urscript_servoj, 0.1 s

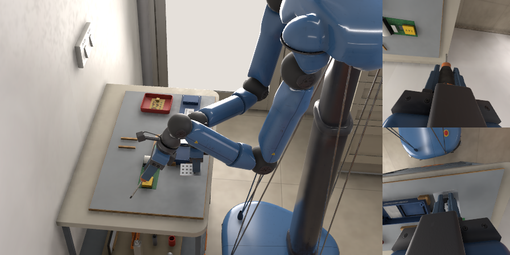R joints -46 9 93 0 -102 -133, 369 81 84, 0 0 -100, 2 100 0, 13. L joints 6 6 123 0 -100 167, 529 262 248, 48 5 -88, 10 99 11, 33. Torso joints 766. Base. Camera 376 1392 1468, 1 -74 -67, -100 -1 0
servoj([-0.7950, 0.1646, 1.6150, 0.0047, -1.7796, -2.3276]) # right
rq_move(220) # right
servoj([0.1023, 0.1022, 2.1485, 0.0005, -1.7494, 2.9070]) # left
rq_move(167) # left
set_torso([0.766])
set_base([0.000, 0.000, 0.0000])

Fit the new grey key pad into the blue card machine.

servoj([-0.7784, 0.1524, 1.6302, 0.0044, -1.7817, -2.1262]) # right
rq_move(255) # right
servoj([0.1020, 0.1014, 2.1506, 0.0003, -1.7498, 2.9071]) # left
rq_move(255) # left
set_base([0.000, 0.000, -0.0001])
